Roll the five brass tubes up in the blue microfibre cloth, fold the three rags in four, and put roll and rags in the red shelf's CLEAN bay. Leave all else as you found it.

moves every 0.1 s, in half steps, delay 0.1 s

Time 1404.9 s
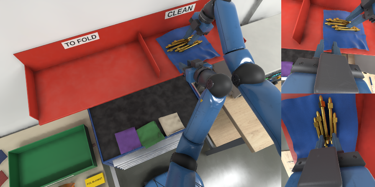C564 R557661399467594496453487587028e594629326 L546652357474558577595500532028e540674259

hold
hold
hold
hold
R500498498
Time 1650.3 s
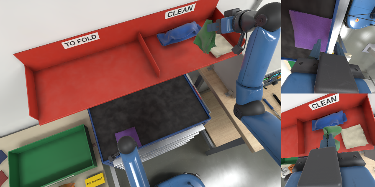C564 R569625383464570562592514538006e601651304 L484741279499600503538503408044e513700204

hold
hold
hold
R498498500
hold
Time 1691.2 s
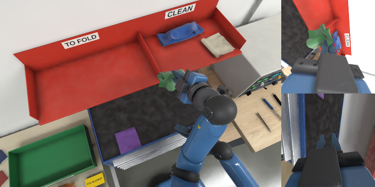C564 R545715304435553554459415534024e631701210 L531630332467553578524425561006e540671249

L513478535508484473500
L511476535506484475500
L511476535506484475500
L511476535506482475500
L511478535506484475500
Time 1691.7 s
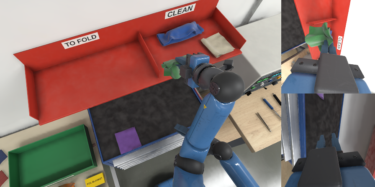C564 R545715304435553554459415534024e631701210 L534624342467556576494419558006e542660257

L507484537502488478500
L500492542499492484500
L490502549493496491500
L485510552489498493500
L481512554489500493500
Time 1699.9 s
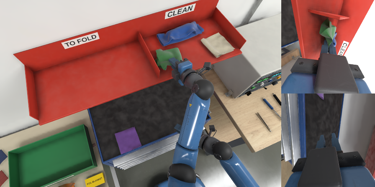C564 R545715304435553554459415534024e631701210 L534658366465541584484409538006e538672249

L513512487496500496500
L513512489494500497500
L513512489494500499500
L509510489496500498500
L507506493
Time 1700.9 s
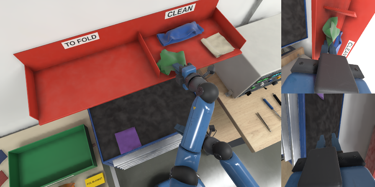C564 R545715304435553554459415534024e631701210 L538662362466546582482411543006e539674247

hold
hold
hold
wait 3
L500504502
L498506502500500498500
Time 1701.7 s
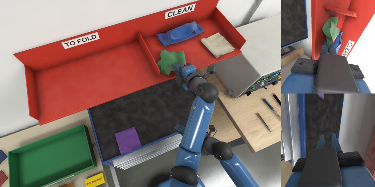C564 R545715304435553554459415534024e631701210 L539662362466546582482411543006e539674247

L498504502
hold
L500500500
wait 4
L500498500500500500512
hold
L498496502
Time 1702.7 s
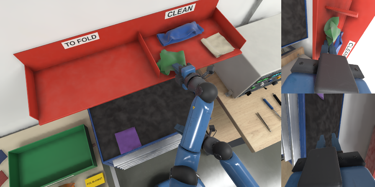C564 R545715304435553554459415534024e631701210 L538663363466547582482412543006e539674247

L498494502
L498494502
L500498500
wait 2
L500498500
hold
L500496500
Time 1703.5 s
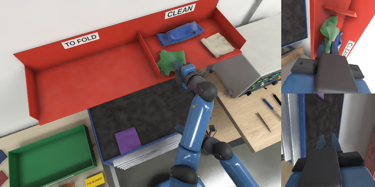C564 R545715304435553554459415534024e631701210 L538662363466547582482412543018e539673248

hold
hold
hold
L500498496
L503498492
L505498488
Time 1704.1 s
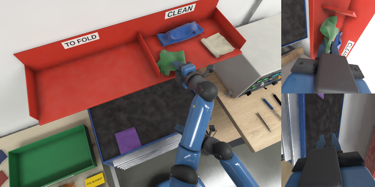C564 R545715304435553554459415534024e631701210 L538662363466547582482412543018e539673248

L507498483
L506496481
L506496481498500502500
L508494481
L508492481500500500500
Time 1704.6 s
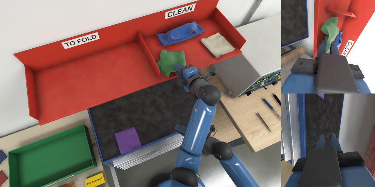C564 R545715304435553554459415534024e631701210 L540661359466547581482412544018e540675246

L506490479
L508490477
L508488475
L508486473
L505486471
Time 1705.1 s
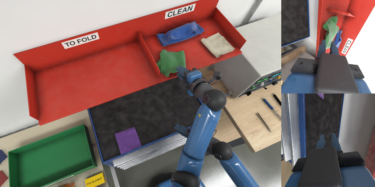C564 R545715304435553554459415534024e631701210 L542658353466547582482412544018e541677243

L503486470498500500500
L503484466496500498500
L501484466496500498500
L501486472
L502490480498500498500
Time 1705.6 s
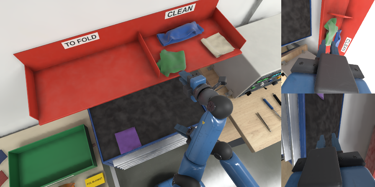C564 R545715304435553554459415534024e631701210 L543654344467549581482413545018e542679241

L501494488
hold
hold
hold
hold
L498496502497504506514
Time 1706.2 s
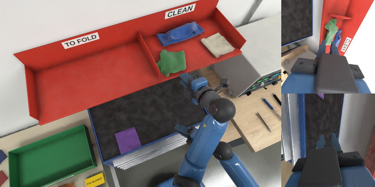C564 R545715304435553554459415534024e631701210 L543653341467550580481413546018e542679240

L497494506493508511500
L495492510491514515500
L495490512488518519500
L495488512486518519500
L495486512488518519500
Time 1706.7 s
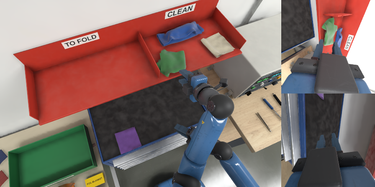C564 R545715304435553554459415534024e631701210 L542651343469552580496416554032e542677243

L495488510488520519500
L495488510486520521500
L495486510486520521500
L495488510488518519500
L493490513488518519500
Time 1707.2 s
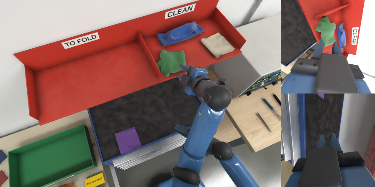C564 R545715304435553554459415534024e631701210 L541648346473557578523425563032e541672248

L493490513486520519500
L493490515486520519500
L492496519488518519500
L490498523488518521500
L488500525488520521500
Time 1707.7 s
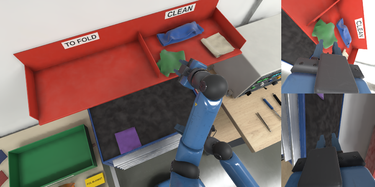C564 R545715304435553554459415534024e631701210 L539646351476562575547440565032e539667253

L488500525488520519500
L488502525486518519500
L488502527486518519500
L488502527488518519500
L486502525488520519500
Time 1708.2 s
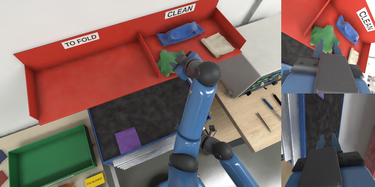C564 R545715304435553554459415534024e631701210 L536646358477567570569460561032e537660258

L486502525488520519500
L488502525488518519500
L488502527488518519500
L487508529488518519500
L485516533489516517500
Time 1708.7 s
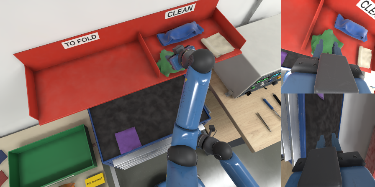C564 R545715304435553554459415534024e631701210 L532647366476571566585482550032e535652263

L483524536491514515500
L483528538491512513500
L487524531493510509500
L490516523497508506500
L495508510
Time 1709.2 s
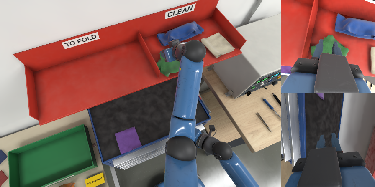C564 R545715304435553554459415534024e631701210 L528654375475574562592498540032e533644267

L498500502
L500500500500500500500
hold
hold
hold
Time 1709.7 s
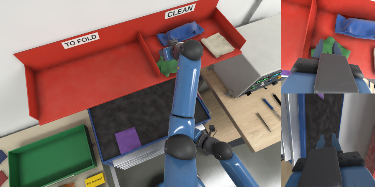C564 R545715304435553554459415534024e631701210 L527655377474574562592500538032e532643268

hold
hold
L502500498
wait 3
L498502502
L496506504
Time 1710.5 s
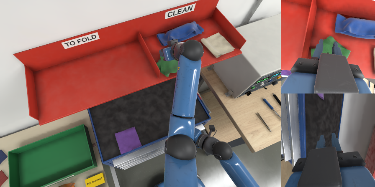C564 R545715304435553554459415534024e631701210 L527655377474574562592500538032e532643268

L494508505
L495510507
L495512507
L494512505
L496514502
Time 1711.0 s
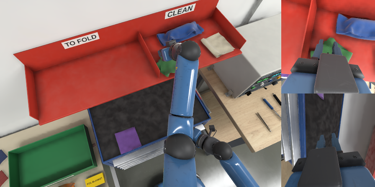C564 R545715304435553554459415534024e631701210 L526658379474574562592500538032e531642268

L498514502
L500512500
L500508500
hold
hold
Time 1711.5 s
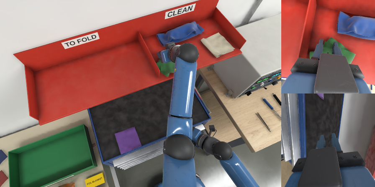C564 R545715304435553554459415534024e631701210 L525661379474574562592500538032e531643268

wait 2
L500500500498500500490
L500500500498500500490
L500498500500500500490
hold
L500500498500500500490
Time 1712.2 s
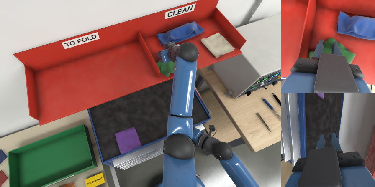C564 R545715304435553554459415534024e631701210 L525661379474574562592500538024e531643268

L500500498500500500490
L500500500500500500490
L500498500500500500492
L500498500500500500494
L500500500500500500494
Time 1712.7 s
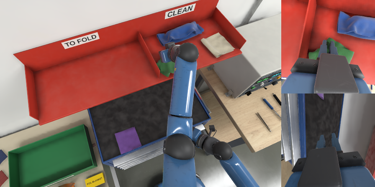C564 R545715304435553554459415534024e631701210 L525661379474574562592500538012e531643268

hold
L500500498500500500495
hold
hold
L500498500
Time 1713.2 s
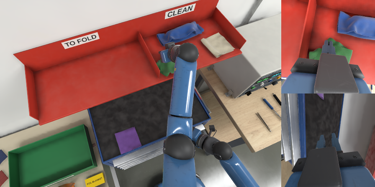C564 R545715304435553554459415534024e631701210 L525661379474574562592500538002e531643268

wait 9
L502492500
L502482498
L504474498
L506470497
L506468497502498502500
